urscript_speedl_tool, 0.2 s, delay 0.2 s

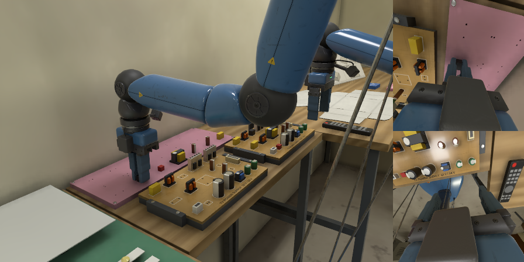R 364 288 951, 0 100 0, 61 0 79, 94. L -151 366 715, 0 100 0, -79 0 61, 14. Camera 382, -1 34 94, 100 4 0

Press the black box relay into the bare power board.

speedl(in_tool([0.000, 0.000, 0.000, 0.00, 0.00, 0.00]), a=5) # right
rq_move(0) # right
speedl(in_tool([-0.035, -0.052, -0.107, 0.00, 0.00, 0.00]), a=5) # left
rq_move(244) # left
